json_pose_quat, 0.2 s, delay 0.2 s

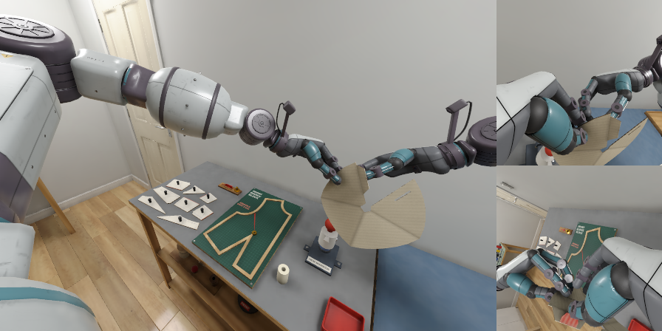R 687 31 409, -75 61 -25, 61 51 -61, 23, tips 22 36 153, 30 80 155, 6 80 155. L 664 86 399, -16 -82 -54, -99 11 13, 0, tips 22 -47 153, 31 -62 155, 6 -65 153. Base. Camera 200 52 650, 72 50 -48, 57 -82 0
{"right": {"position": [0.687, 0.031, 0.409], "rotation": [0.613, -0.497, -0.614, 0.000], "gripper": 0.023, "thumb": [0.022, 0.036, 0.153], "index": [0.030, 0.080, 0.155], "middle": [0.006, 0.080, 0.155]}, "left": {"position": [0.664, 0.086, 0.399], "rotation": [0.390, 0.608, -0.634, 0.275], "gripper": 0.000, "thumb": [0.022, -0.047, 0.153], "index": [0.031, -0.062, 0.155], "middle": [0.006, -0.065, 0.153]}, "base": [0.000, 0.000, 0.000]}

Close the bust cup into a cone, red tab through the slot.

{"right": {"position": [0.706, 0.023, 0.409], "rotation": [0.613, -0.498, -0.613, 0.000], "gripper": 0.024, "thumb": [0.021, 0.035, 0.154], "middle": [0.005, 0.080, 0.154]}, "left": {"rotation": [0.390, 0.609, -0.633, 0.275], "thumb": [0.024, -0.067, 0.145], "index": [0.029, -0.050, 0.150], "middle": [0.006, -0.059, 0.150]}}
